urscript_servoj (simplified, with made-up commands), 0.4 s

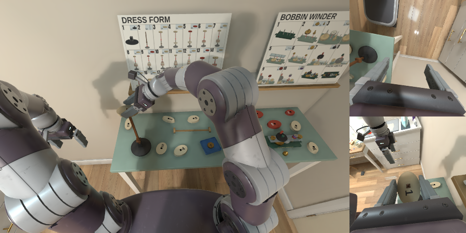R joints -26 22 15 87 -114 -54 -108, 436 175 331, -4 80 -60, 100 5 -1, 57. L joints 38 15 11 109 0 46 -38, 342 410 229, 0 0 -100, 0 100 0, 94. Torso joints 713. Base. Camera 18 -2 783, 63 -3 -77, -4 -100 0
right: servoj([-0.4475, 0.3807, 0.2673, 1.5180, -1.9824, -0.9369, -1.8886])
right: rq_move(99)
left: servoj([0.6659, 0.2553, 0.1860, 1.9040, -0.0003, 0.7972, -0.6658])
left: rq_move(0)
set_torso([0.713])
set_base([0.000, 0.000, 0.0000])

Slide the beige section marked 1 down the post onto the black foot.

right: servoj([-0.4476, 0.4421, 0.3660, 1.5279, -1.8564, -0.8786, -2.0915])
right: rq_move(111)
set_base([0.000, 0.000, -0.0001])
